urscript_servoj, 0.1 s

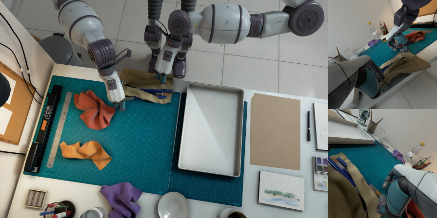R joints 29 39 -38 111 22 -62 28, 598 -151 14, 0 -1 -100, 95 32 0, 10, tips 24 36 133, 26 79 135, 9 54 93. L joints 56 41 -87 127 5 -79 85, 466 12 47, 3 -7 -100, -99 11 -3, 0, tips 22 -50 151, 29 -69 154, 6 -69 153. Torso joints 529. Base. Camera 924 78 1038, -29 -3 -96, -14 99 1
servoj([0.5129, 0.6735, -0.6708, 1.9409, 0.3864, -1.0845, 0.4807]) # right
rq_move(233) # right
set_thumb([0.024, 0.036, 0.133]) # right
set_index([0.026, 0.079, 0.135]) # right
set_middle([0.009, 0.054, 0.093]) # right
servoj([0.9815, 0.7141, -1.5147, 2.2147, 0.0787, -1.3836, 1.4748]) # left
rq_move(255) # left
set_thumb([0.022, -0.050, 0.151]) # left
set_index([0.029, -0.069, 0.154]) # left
set_middle([0.006, -0.069, 0.153]) # left
set_torso([0.529])
set_base([0.000, 0.000, 0.0000])

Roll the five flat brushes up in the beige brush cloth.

servoj([0.5065, 0.6718, -0.6720, 1.9332, 0.3814, -1.0742, 0.4804]) # right
rq_move(234) # right
set_thumb([0.024, 0.037, 0.132]) # right
set_index([0.026, 0.080, 0.135]) # right
set_middle([0.009, 0.055, 0.093]) # right
set_thumb([0.023, -0.055, 0.149]) # left
set_index([0.030, -0.065, 0.152]) # left
set_base([0.000, 0.000, -0.0001])
